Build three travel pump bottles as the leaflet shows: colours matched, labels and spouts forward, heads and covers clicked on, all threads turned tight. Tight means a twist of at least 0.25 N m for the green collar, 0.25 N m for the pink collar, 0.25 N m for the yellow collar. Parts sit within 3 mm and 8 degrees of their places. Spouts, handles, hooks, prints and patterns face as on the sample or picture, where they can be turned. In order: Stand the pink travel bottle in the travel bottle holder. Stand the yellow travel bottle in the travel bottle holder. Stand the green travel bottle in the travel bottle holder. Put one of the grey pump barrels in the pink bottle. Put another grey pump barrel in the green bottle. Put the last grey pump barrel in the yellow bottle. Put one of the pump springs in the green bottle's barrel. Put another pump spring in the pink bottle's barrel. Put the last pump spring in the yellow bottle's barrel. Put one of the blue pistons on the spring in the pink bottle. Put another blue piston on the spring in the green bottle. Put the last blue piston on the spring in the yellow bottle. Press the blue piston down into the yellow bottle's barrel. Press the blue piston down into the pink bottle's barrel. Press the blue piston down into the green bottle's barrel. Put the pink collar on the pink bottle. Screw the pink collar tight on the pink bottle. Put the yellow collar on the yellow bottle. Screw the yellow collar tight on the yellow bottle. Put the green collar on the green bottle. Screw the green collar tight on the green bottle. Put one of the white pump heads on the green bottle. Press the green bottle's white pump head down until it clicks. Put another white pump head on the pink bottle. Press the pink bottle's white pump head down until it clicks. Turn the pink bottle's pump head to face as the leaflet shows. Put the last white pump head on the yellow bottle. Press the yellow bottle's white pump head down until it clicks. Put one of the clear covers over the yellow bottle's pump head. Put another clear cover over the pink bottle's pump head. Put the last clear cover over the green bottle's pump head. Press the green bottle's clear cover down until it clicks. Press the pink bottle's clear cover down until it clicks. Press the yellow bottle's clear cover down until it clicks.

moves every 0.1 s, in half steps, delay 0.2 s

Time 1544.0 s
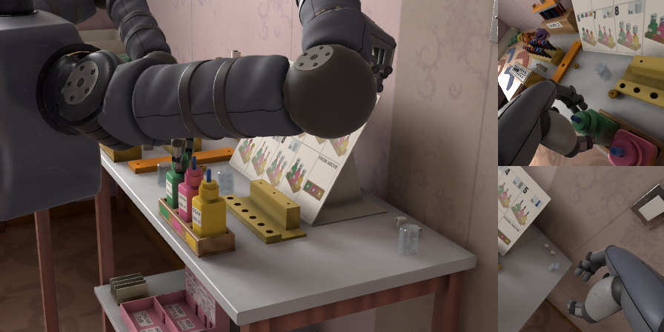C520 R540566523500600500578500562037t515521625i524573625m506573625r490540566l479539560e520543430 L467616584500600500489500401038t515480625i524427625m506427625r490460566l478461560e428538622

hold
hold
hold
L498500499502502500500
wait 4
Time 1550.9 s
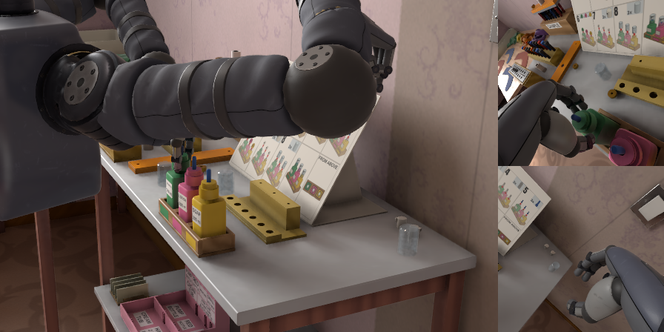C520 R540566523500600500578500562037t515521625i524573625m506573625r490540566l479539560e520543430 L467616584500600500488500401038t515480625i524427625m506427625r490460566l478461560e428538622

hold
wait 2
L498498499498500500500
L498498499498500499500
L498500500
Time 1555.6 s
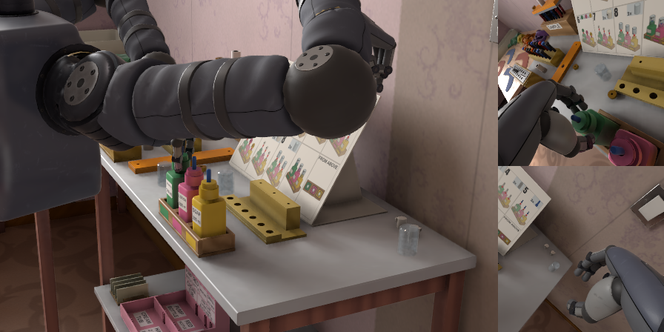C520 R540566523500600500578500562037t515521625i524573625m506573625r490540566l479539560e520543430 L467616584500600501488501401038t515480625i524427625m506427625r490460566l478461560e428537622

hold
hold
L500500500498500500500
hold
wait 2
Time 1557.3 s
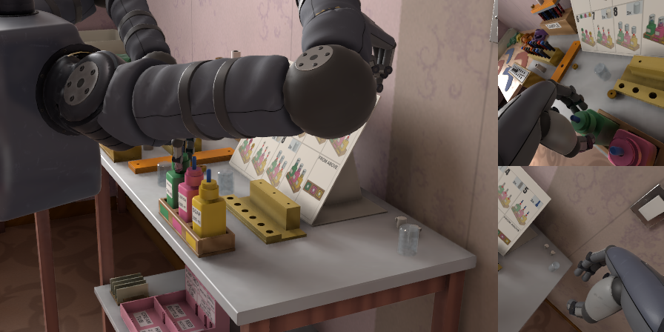C520 R540566523500600500578500562037t515521625i524573625m506573625r490540566l479539560e520543430 L467616584500600500488500401038t515480625i524427625m506427625r490460566l478461560e428537622

hold
hold
hold
hold
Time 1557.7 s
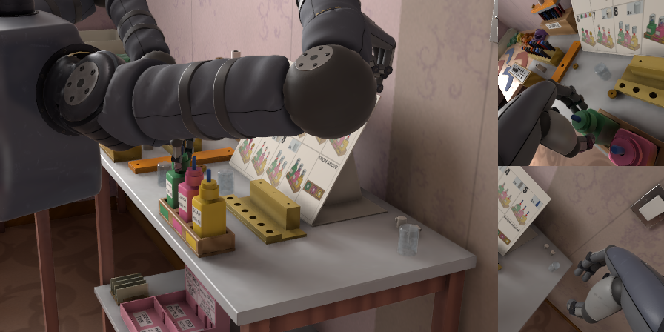C520 R540566523500600500578500562037t515521625i524573625m506573625r490540566l479539560e520543430 L467616584500600500488500401038t515480625i524427625m506427625r490460566l478461560e428537622

hold
L500502500500500502500
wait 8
L500498500500498498500
hold
hold
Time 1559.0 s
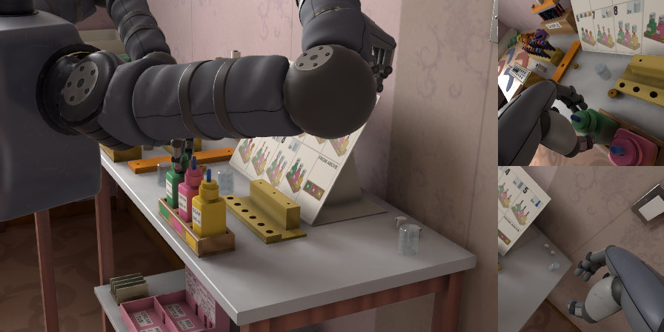C520 R540566523500600500578500562037t515521625i524573625m506573625r490540566l479539560e520543430 L467616584499600500488500401038t515480625i524427625m506427625r490460566l478461560e428537622

hold
L500500502
hold
hold
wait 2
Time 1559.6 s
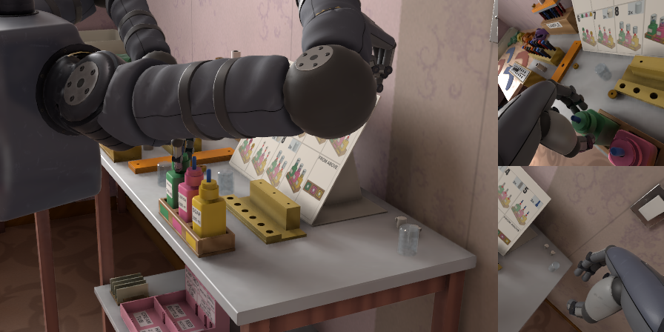C520 R540566523500600500578500562037t515521625i524573625m506573625r490540566l479539560e520543430 L467616584500600500489500401038t515480625i524427625m506427625r490460566l478461560e428537622

hold
L498500499500502500500
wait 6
L502500500
hold
hold
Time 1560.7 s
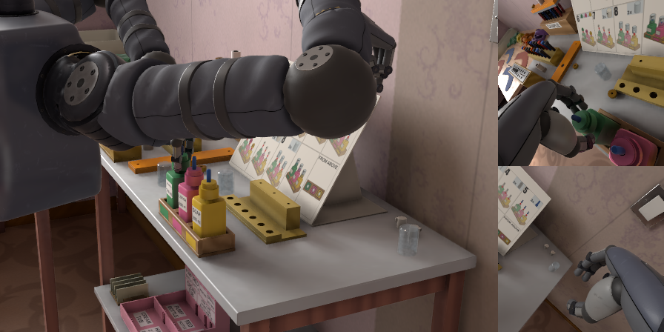C520 R540566523500600500578500562037t515521625i524573625m506573625r490540566l479539560e520543430 L467616584500600500488500401038t515480625i524427625m506427625r490460566l478461560e427537622

hold
hold
hold
L498500500
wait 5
L500500500502500500500
hold
hold
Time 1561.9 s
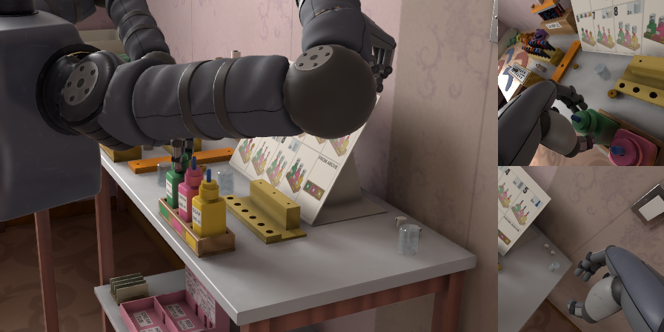C520 R540566523500600500578500562037t515521625i524573625m506573625r490540566l479539560e520543430 L467616584500600500488500401038t515480625i524427625m506427625r490460566l478461560e428537622

hold
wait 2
L500500500499500502500
hold
L500500500500500500500
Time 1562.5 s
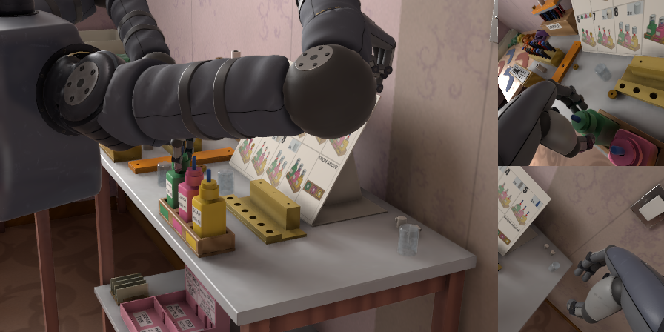C520 R540566523500600500578500562037t515521625i524573625m506573625r490540566l479539560e520543430 L467616584500600501488501401038t515480625i524427625m506427625r490460566l478461560e428537622

hold
L498500500
hold
hold
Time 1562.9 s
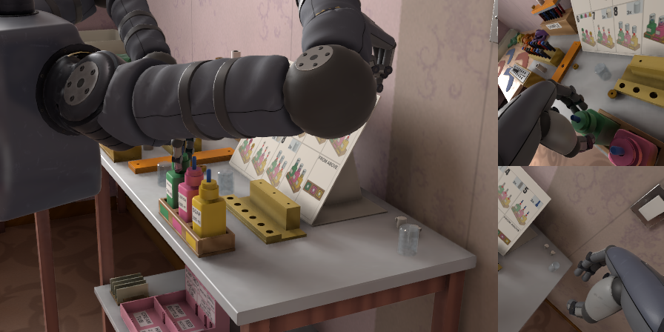C520 R540566523500600500578500562037t515521625i524573625m506573625r490540566l479539560e520543430 L467616584500600500488500401038t515480625i524427625m506427625r490460566l478461560e428537622

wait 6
L500500500500500498500
hold
hold
L500498500
L500498500498500500500
hold
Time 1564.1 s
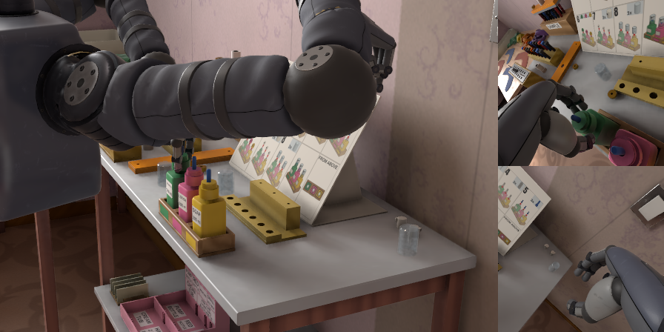C520 R540566523500600500578500562037t515521625i524573625m506573625r490540566l479539560e520543430 L467616584500600500488500401038t515480625i524427625m506427625r490460566l478461560e428537622

hold
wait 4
L500502498
hold
L500500500502500500500
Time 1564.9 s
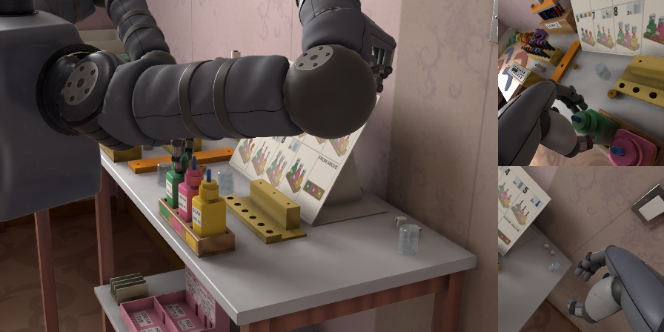C520 R540566523500600500578500562037t515521625i524573625m506573625r490540566l479539560e520543430 L467616584500600499488499401038t515480625i524427625m506427625r490460566l478461560e427537622

hold
hold
hold
hold
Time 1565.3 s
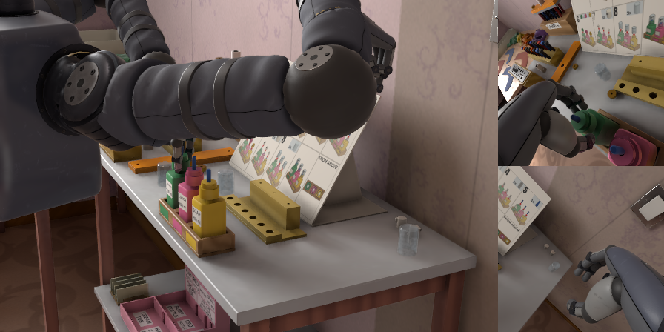C520 R540566523500600500578500562037t515521625i524573625m506573625r490540566l479539560e520543430 L467616584500600500488500401038t515480625i524427625m506427625r490460566l478461560e428537622

hold
L498500500499500502500
hold
hold
L500500500
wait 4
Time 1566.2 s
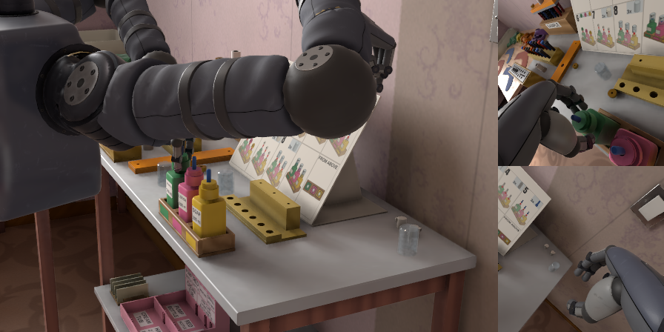C520 R540566523500600500578500562037t515521625i524573625m506573625r490540566l479539560e520543430 L467616584499600500488499401038t515480625i524427625m506427625r490460566l478461560e427537622

L500500500502498500500
hold
hold
L500500500500500498500
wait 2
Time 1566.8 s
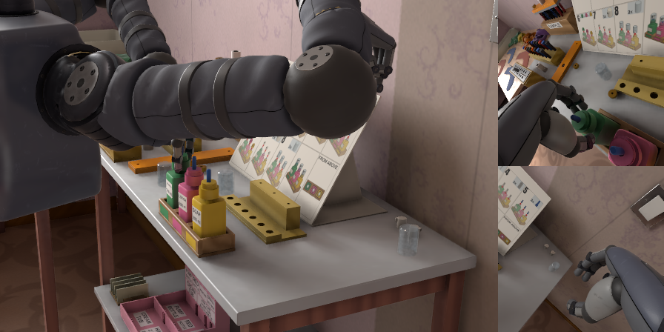C520 R540566523500600500578500562037t515521625i524573625m506573625r490540566l479539560e520543430 L467616584500600500489500401038t515480625i524427625m506427625r490460566l478461560e428537622

hold
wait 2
L499498502500502500500
hold
hold
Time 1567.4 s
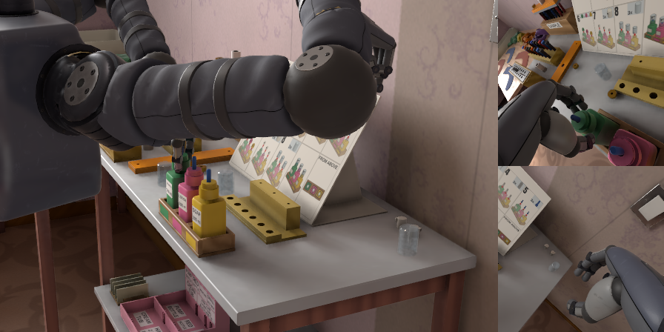C520 R540566523500600500578500562037t515521625i524573625m506573625r490540566l479539560e520543430 L467616584500600500489500401038t515480625i524427625m506427625r490460566l478461560e428537622

hold
hold
hold
L501500498
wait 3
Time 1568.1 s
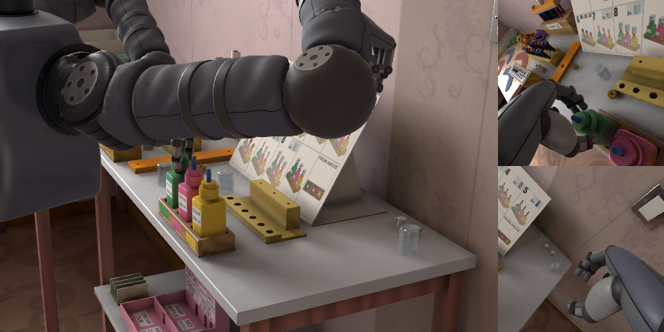C520 R540566523500600500578500562037t515521625i524573625m506573625r490540566l479539560e520543430 L467616584500600500488500401038t515480625i524427625m506427625r490460566l478461560e428537622

hold
hold
L498502500500500502500
hold
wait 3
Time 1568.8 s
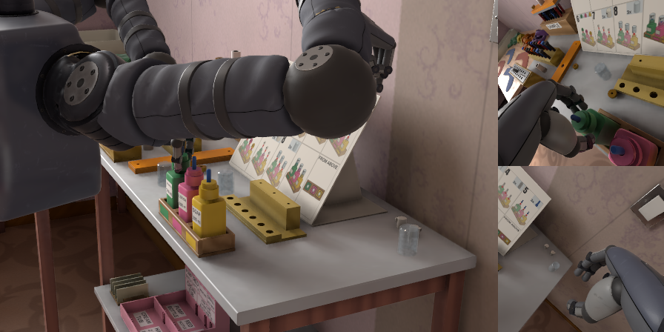C520 R540566523500600500578500562037t515521625i524573625m506573625r490540566l479539560e520543430 L467616584499600500488500401038t515480625i524427625m506427625r490460566l478461560e428537622

hold
hold
L500498500500498498500
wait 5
L500500500498502500500
hold
L498500500
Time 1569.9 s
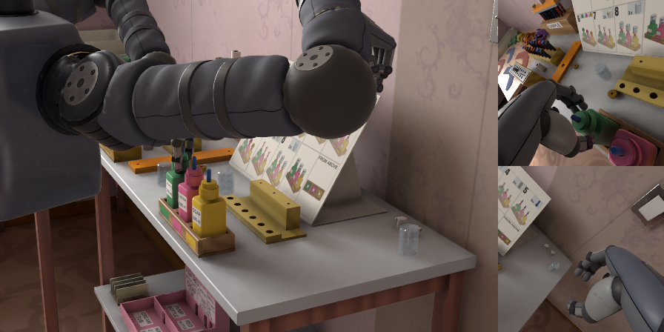C520 R540566523500600500578500562037t515521625i524573625m506573625r490540566l479539560e520543430 L467616584500600500489500401038t515480625i524427625m506427625r490460566l478461560e428537622

hold
hold
hold
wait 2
L500500502502500501500
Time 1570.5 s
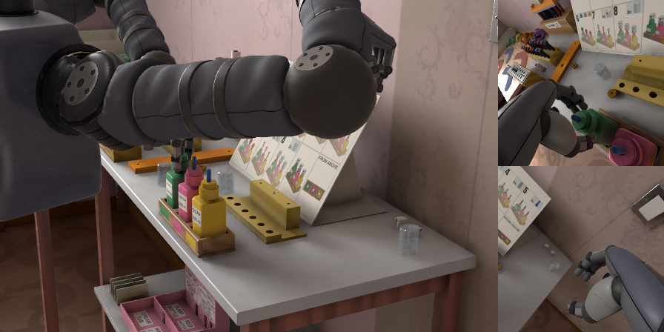C520 R540566523500600500578500562037t515521625i524573625m506573625r490540566l479539560e520543430 L467616584500600499488499401038t515480625i524427625m506427625r490460566l478461560e427537622

L502500501
L502500500
hold
hold
hold
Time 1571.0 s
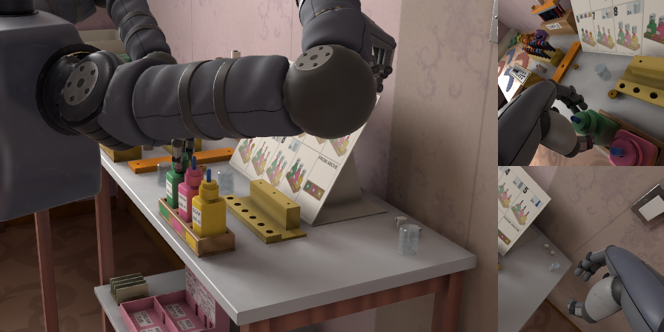C520 R540566523500600500578500562037t515521625i524573625m506573625r490540566l479539560e520543430 L467616584499600500488500401038t515480625i524427625m506427625r490460566l478461560e428537622

hold
L498500499
L498500499500500498500
hold
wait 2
